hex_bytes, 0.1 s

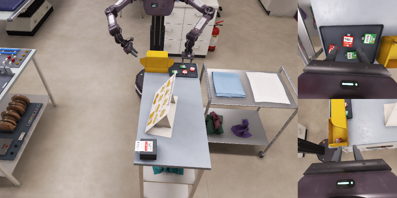R -98 1143 1595, 65 76 6, -6 12 -99, 35. L 353 1265 1612, -1 100 -5, -98 0 18, 59. Base. Camera 2181, 1 73 68, 100 -1 0

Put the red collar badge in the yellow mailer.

800800800800800800AE77FF80C8EB7F5809819765800800800
